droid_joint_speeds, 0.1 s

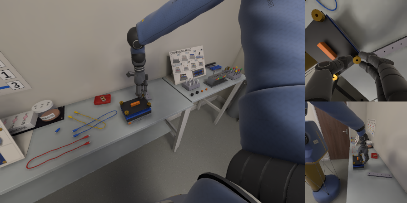R joints 131 30 -137 113 -55 23 -158, 721 -206 121, 0 0 -100, 80 -60 0, 16, tips 0 -21 176, 15 17 179, -15 19 179. Torso joints 618. Base. Camera 133 -37 591, 69 -29 -66, -39 -92 0

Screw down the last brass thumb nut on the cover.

[-0.15, 0.09, 0.25, -0.01, -0.23, -0.09, 1.80, 1.00, 0.000, 0.015, -0.012, 0.000, -0.007, -0.011, 0.000, -0.014, -0.009, 0.000, 0.000, 0.000, 0.00]
